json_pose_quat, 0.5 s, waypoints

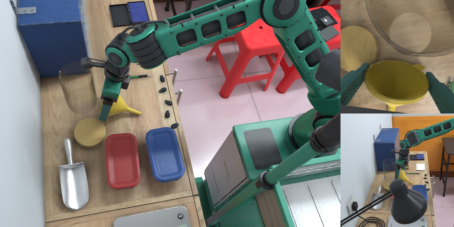R 468 631 52, 0 20 -98, 95 -30 -6, 110. Camera -48 634 997, 42 -19 -89, -20 -97 12
{"arm": {"position": [0.468, 0.631, 0.052], "rotation": [0.082, -0.804, -0.585, -0.062], "gripper": 0.110}}

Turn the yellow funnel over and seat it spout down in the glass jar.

{"arm": {"position": [0.464, 0.612, 0.122], "rotation": [0.130, -0.794, -0.580, -0.129], "gripper": 0.107}}
